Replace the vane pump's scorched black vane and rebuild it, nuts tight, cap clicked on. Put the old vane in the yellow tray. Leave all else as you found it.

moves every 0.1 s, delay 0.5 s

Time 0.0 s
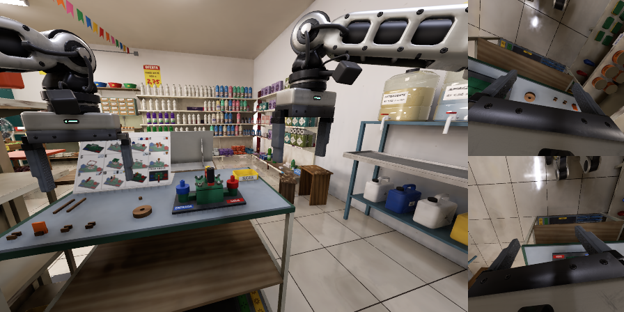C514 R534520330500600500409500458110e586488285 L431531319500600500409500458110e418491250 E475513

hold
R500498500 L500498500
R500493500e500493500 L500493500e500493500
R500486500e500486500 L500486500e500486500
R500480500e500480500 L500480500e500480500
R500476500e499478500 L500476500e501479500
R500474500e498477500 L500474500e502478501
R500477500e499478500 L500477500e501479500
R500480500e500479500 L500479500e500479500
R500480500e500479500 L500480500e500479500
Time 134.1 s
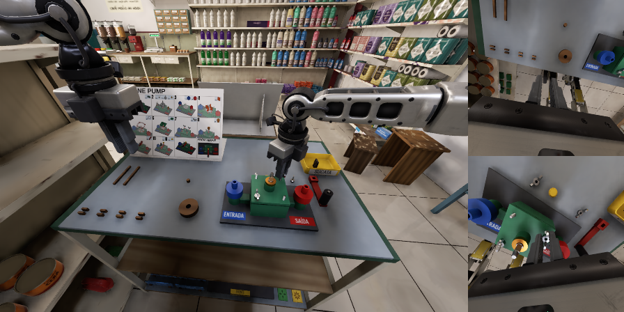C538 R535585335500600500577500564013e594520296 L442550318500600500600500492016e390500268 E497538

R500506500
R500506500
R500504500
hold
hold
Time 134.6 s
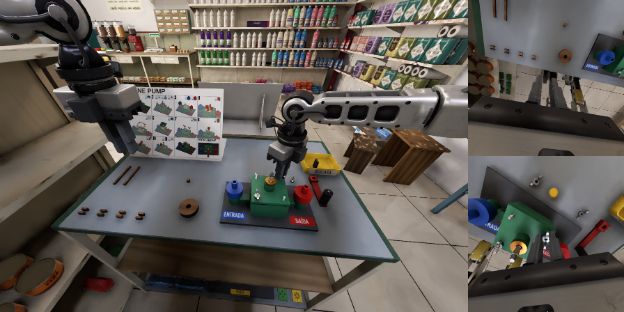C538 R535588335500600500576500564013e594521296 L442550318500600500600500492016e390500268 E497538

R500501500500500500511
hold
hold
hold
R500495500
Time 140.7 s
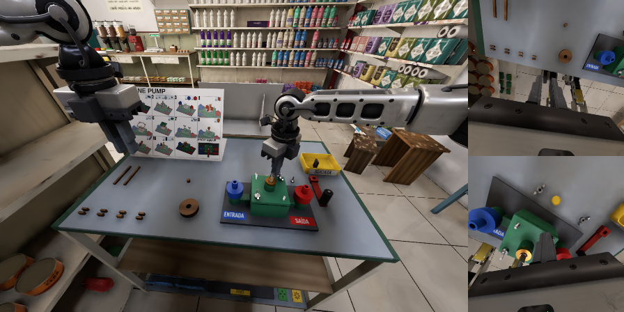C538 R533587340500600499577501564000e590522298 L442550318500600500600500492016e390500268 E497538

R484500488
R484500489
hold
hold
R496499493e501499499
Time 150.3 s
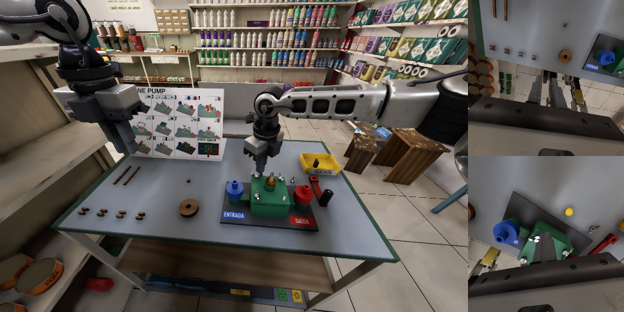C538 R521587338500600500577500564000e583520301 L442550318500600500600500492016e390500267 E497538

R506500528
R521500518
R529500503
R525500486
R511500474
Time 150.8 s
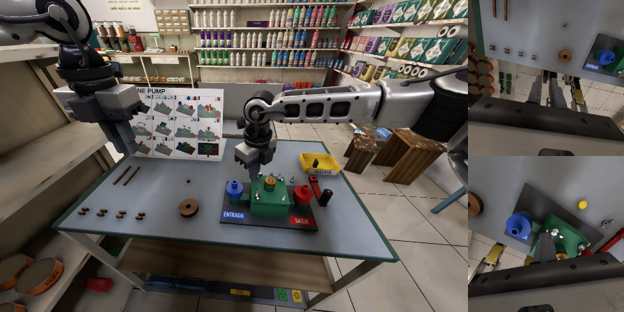C538 R512587336500600500577500564000e575521305 L442550318500600500600500492016e390500268 E497538

R494501472e505494497
R478500483e488495504
R471500497499499500500e476498509
R476500515
R489500526
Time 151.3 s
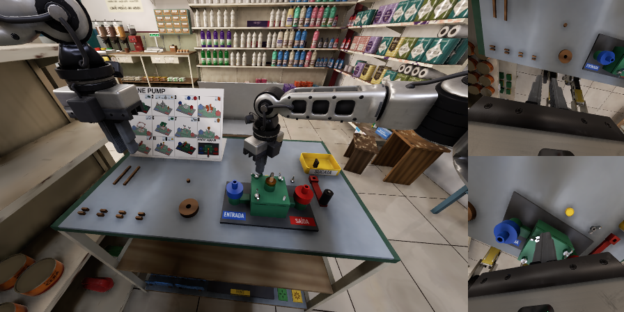C538 R521587339499600500577500564000e582521302 L442550318500600500600500492016e390500267 E497538

R507500527
R522500517
R530500502
R524501485
R510501473
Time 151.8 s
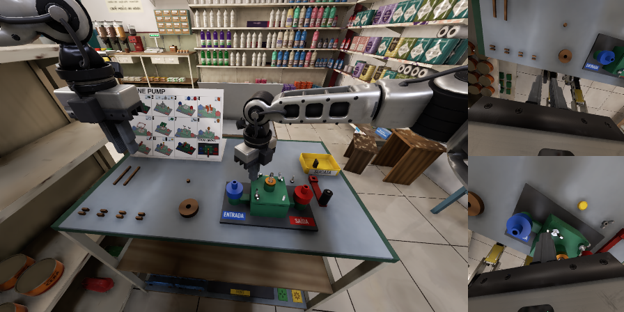C538 R512587335501600500577500564000e576520304 L442551318500600500600500492016e390500268 E497538

R493501472
R477500484
R471500498
R476500516
R489500525
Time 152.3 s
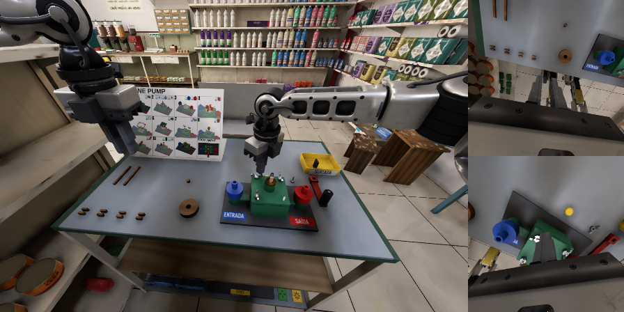C538 R521587339499600500577500564000e582521302 L442551318500600500600500492016e390500267 E497538

R508500527
R523500516
R529500501
R523501484
R509500473e517493492
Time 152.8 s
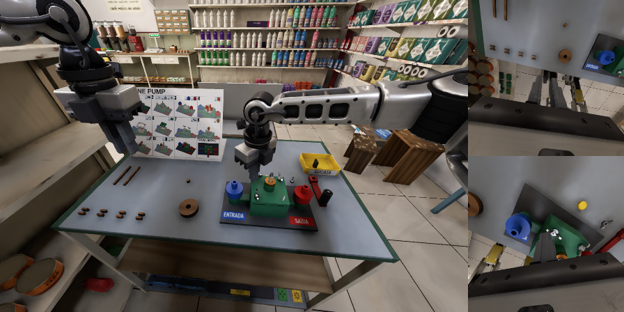C538 R512587335501600500577500564000e576521304 L441551318500600500600500492016e390500268 E497538

R492500473
R476500484
R470500499
R477500517
R489500526
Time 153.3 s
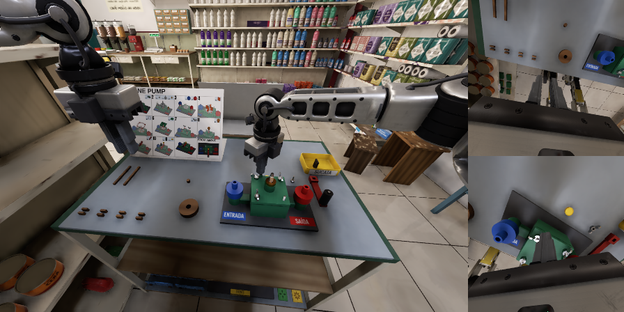C538 R521587339500600500577500564000e582522302 L442551318500600500600500492016e390500267 E497538

R503500524
R512500516
R515500510
R515500509
hold
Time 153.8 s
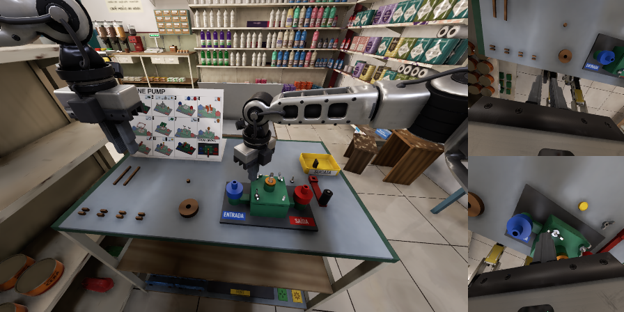C538 R512587337500600500577500564000e574521305 L442551318500600500600500492016e390500268 E497538

hold
hold
R503499506
R497497503
R497487502
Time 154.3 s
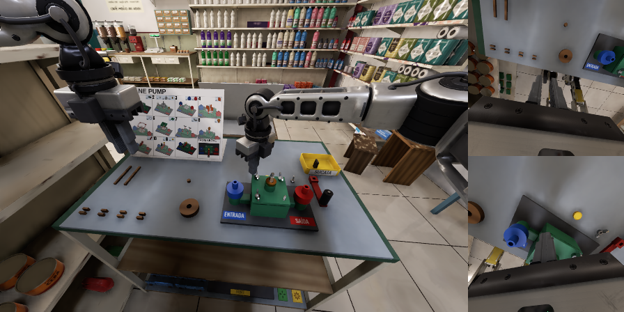C538 R514588341498600498576502565000e576523305 L442551318500600501600500492016e390500268 E497538

R500478500501500499500
R510477503501503499500
R523484506500507499500
R536498509500518500500
R545511511500527500527
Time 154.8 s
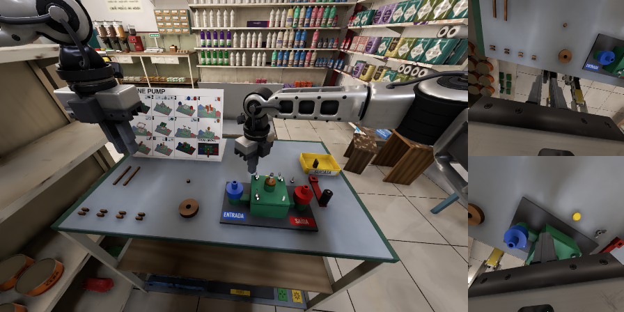C538 R513587341499600499577501564000e575522305 L442551318500600500600500492016e390500267 E497538

R550519513500529500500
R550521514500528500500e526507488
R549523513500531500500
R545523512500531500500
R536527509500520500500
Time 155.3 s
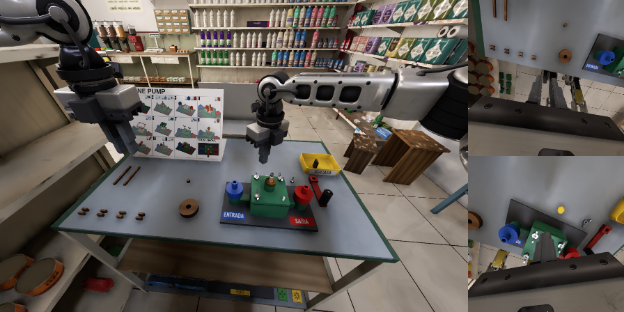C538 R524580344500600500587500548000e581518302 L442551318500600500600500492016e390500268 E497538

R525530506500507500500
R513525503
R504517501
R500508501
hold
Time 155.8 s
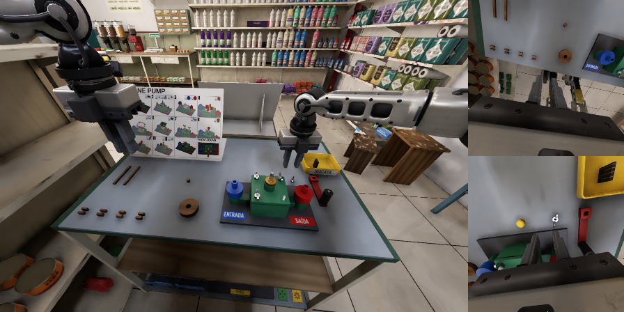C538 R549591351500600500600500496027e594523296 L442550318500600500600500492016e390500268 E497538

hold
hold
hold
R500506500
R500513500
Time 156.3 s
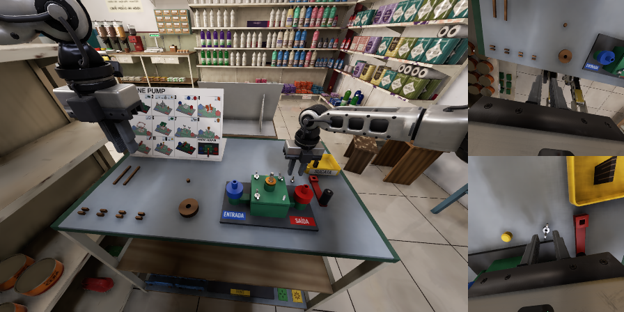C538 R554601352500600500600500494027e596528296 L442550318500600500600500492016e390500268 E497538

R500519500
R500519500
R500514500500499500500
R499508500
R499504500
R500503500
hold
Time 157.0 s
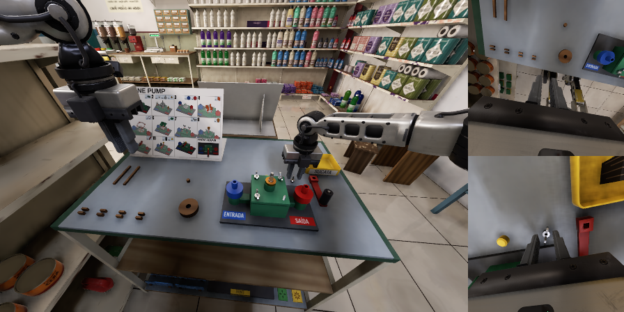C538 R554608352500600500600500494027e595531296 L442550318500600500600500492016e390500268 E497538

hold
R500500500500500500473
hold
hold
hold
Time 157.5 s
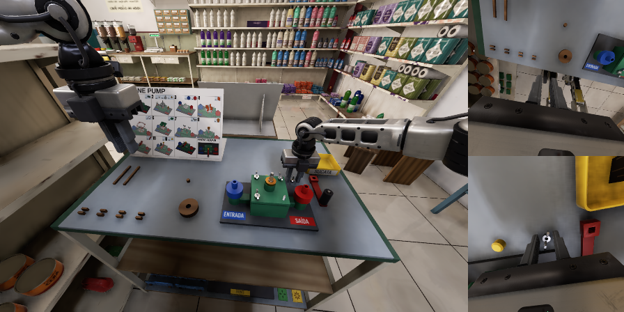C538 R554610352500600500600500495027e594533297 L442550318500600500600500492016e390500268 E497538

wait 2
R500487499
R499473498
R497459495
R493452489500499500500e506473493
R488452479500491500500e508474491
R482459469499481499500
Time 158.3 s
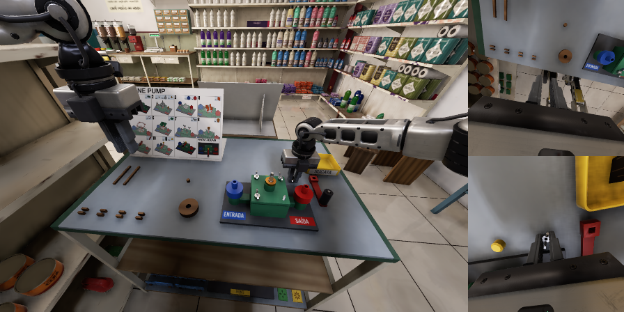C538 R554610352500600500600500495013e595532297 L442550318500600500600500492016e390500268 E497538

R477470461499473500500
R474479456499467500500
R473487455499463500500
R474494456499463500500
R477504462499475500500
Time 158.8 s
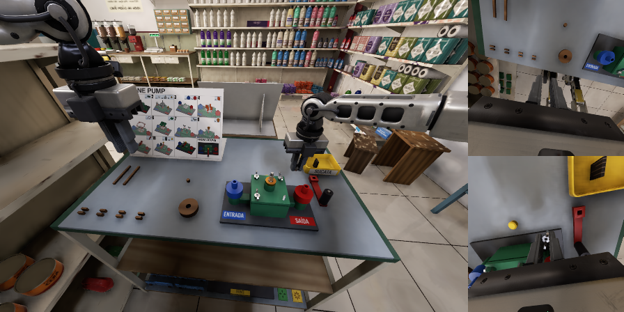C538 R550588345500600501600500504013e599521292 L442550318500600500600500492016e390500268 E497538

R482511471500489500500
R490515483e496500503
R496514494e500501501
R499508499499500501500
hold
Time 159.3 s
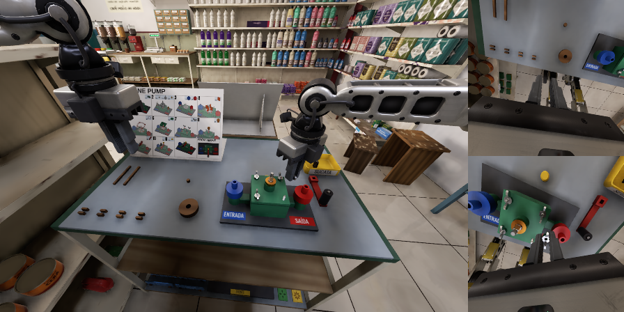C538 R538579325500600500583499556013e601518290 L442550318500600500600500492016e390500268 E497538

hold
hold
hold
R500501501
R500502501
